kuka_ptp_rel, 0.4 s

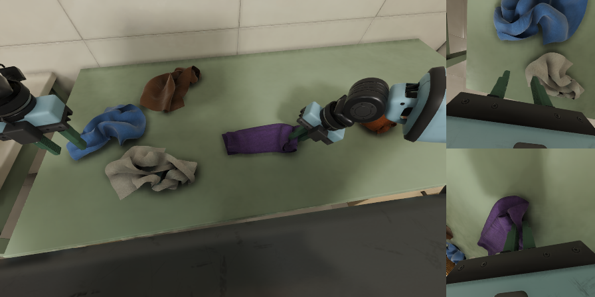R joints 119 67 -112 116 82 -47 85, 480 -274 822, 25 33 -91, -52 -75 -41, 9. L joints 111 62 -78 115 89 -96 59, 456 306 933, 0 0 -100, 11 -99 0, 45. Torso joints 392. Base. Head -8 58. Camera 187 -9 1280, 52 -7 -85, -14 -99 0

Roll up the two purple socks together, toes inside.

R: PTP_REL {A1 1.02, A2 -1.36, A3 0.25, A4 -0.68, A5 1.06, A6 -3.34, A7 0.01}
R: GRIP(4.3)
L: PTP_REL {A1 -0.03, A2 0.03, A3 -0.02, A4 -0.07, A5 -0.01, A6 0.04, A7 -0.10}
